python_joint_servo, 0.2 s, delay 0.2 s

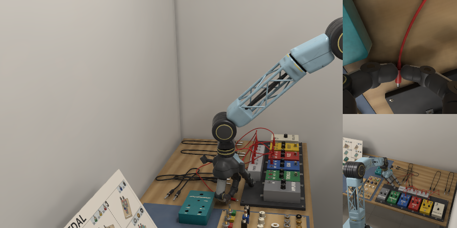R joints -25 27 -11 106 -3 50 119, 662 146 9, -1 -13 -99, -20 -97 13, 3, tips 0 -15 158, 30 112 167, 0 11 160, -30 111 168. Torso joints 319. Base. Camera 241 1500 722, 41 -87 -27, -91 -41 -5
arm.servo_j([-0.440, 0.477, -0.187, 1.847, -0.050, 0.873, 2.081])
arm.gripper.move(0.003)
arm.move_thumb(0.000, -0.015, 0.158)
arm.move_index(0.030, 0.112, 0.167)
arm.move_middle(0.000, 0.011, 0.160)
arm.move_ring(-0.030, 0.111, 0.168)
torso.move(0.319)
base.move(0.000, 0.000, 0.000)

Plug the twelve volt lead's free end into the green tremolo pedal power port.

arm.servo_j([-0.442, 0.455, -0.190, 1.836, -0.051, 0.905, 2.078])
arm.gripper.move(0.000)
arm.move_thumb(0.000, -0.011, 0.156)
arm.move_index(0.030, 0.098, 0.175)
arm.move_middle(0.000, 0.005, 0.157)
arm.move_ring(-0.030, 0.102, 0.173)
